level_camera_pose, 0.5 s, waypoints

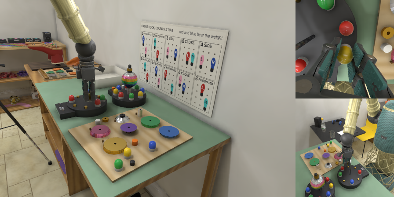R -264 382 892, 0 100 0, 39 0 -92, 24. Camera 1305, 2 39 92, 100 -5 0
R434596473500600500539500408024

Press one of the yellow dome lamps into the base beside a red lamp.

R434596473500600500541500409000
